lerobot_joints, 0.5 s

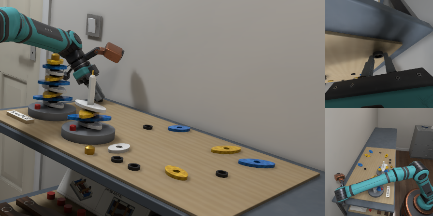R joints -40 26 76 -39 77 93, 814 446 31, 44 -43 -79, 70 72 0, 28. Base. Camera 61 -1079 417, 55 80 -23, 84 -54 11
{"j1.pos": -39.6, "j2.pos": 25.9, "j3.pos": 76.3, "j4.pos": -38.9, "j5.pos": 76.5, "j6.pos": 92.8, "grip.pos": 25, "forward.pos": 0.0, "left.pos": 0.0, "turn_left.pos": 0.0}

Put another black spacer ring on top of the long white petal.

{"j1.pos": -37.1, "j2.pos": 16.4, "j3.pos": 81.7, "j4.pos": -38.3, "j5.pos": 77.9, "j6.pos": 87.8, "grip.pos": 16, "forward.pos": 0.0, "left.pos": 0.0, "turn_left.pos": 0.0}
